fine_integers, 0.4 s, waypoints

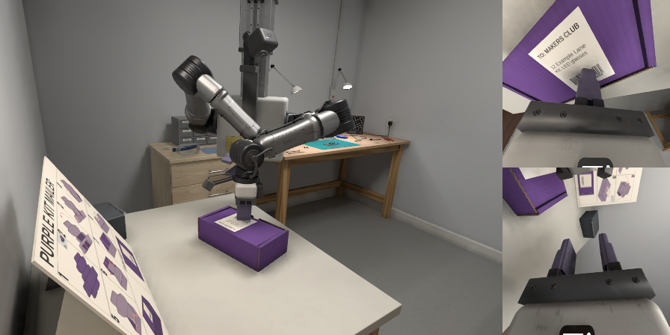R 480 9 170, 81 -48 -34, 29 -18 94, 40. L 610 83 75, 1 -1 -100, -97 -25 0, 0. Base. Camera 1341 214 437, -95 -15 -29, -17 98 4
48018,949,17043,17226,9778,6896,4026,61033,8324,7543,24860,-19184,123,0,0,0,0

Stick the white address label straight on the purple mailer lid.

47951,920,17026,17229,9781,6889,4026,61872,10374,12319,24855,-19182,-5,4000,-1,0,0
